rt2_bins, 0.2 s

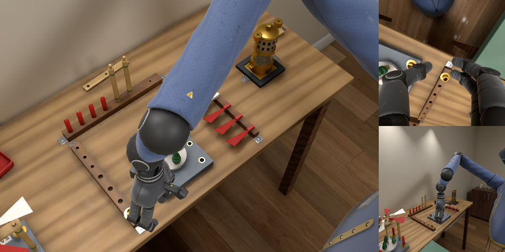R 535 227 950, -2 2 -100, -20 98 2, 40, tips 0 -32 177, 15 31 178, -15 31 178. Base. Camera 192 506 1972, 35 -42 -84, -76 -64 0

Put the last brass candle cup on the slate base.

0 157 143 122 128 129 116 187 128 128 128 128 128 128 128 128 128 128 128 128
